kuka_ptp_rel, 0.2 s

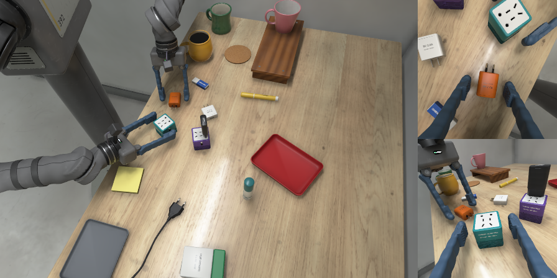R joints -46 28 12 133 105 -41 118, 332 -205 40, 69 67 -27, 70 -72 1, 80. L joints 74 18 -96 116 -135 86 -17, 359 -73 29, -1 -26 -97, -100 2 0, 64. Camera 531 -702 748, -6 53 -84, 100 2 -6

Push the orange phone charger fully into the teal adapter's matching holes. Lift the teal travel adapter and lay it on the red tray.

R: PTP_REL {A1 0.31, A2 -0.10, A3 -0.46, A4 -0.43, A5 -0.11, A6 0.16, A7 -0.36}
L: PTP_REL {A1 -0.20, A2 -0.03, A3 -0.17, A4 -0.14, A5 -0.18, A6 -0.19, A7 0.04}
